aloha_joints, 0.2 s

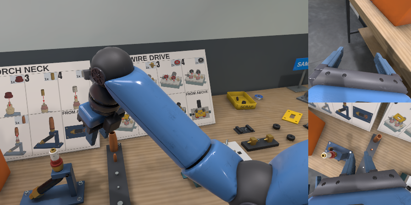R joints -29 35 94 -7 -103 -168, 620 55 154, 43 10 -90, 24 -97 1, 29. L joints 10 -26 121 -33 -48 -139, 411 368 -19, 63 53 -57, 64 -77 0, 94. Torso joints 618. Base. Camera 177 168 479, 74 -48 -47, -54 -84 -1
[0.181, -0.456, 2.109, -0.571, -0.842, -2.425, 1.00, -0.511, 0.609, 1.635, -0.127, -1.803, -2.931, 0.30, 0.618, 0.000, 0.000, 0.000]

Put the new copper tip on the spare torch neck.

[0.181, -0.456, 2.109, -0.571, -0.843, -2.425, 1.00, -0.458, 0.688, 1.476, -0.086, -1.870, -2.930, 0.30, 0.618, 0.000, 0.000, 0.000]
